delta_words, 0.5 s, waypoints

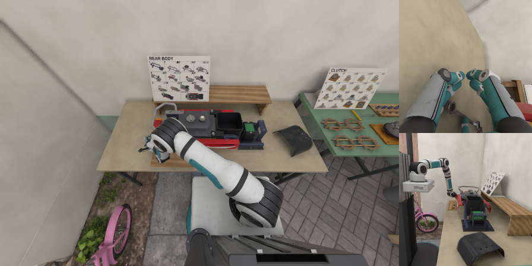R -373 862 507, -60 36 72, 68 -25 69, 82, tips 0 -16 146, 16 -5 147, 10 13 147, -68 93 132, -15 -5 147. Base. Head 0 57. Camera 906, 0 84 54, 100 0 0

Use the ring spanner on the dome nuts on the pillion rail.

R left 31 up 5 away 5 tipnear 2 tipleft 2 close 1i500500500m500500500r501500500l500500500
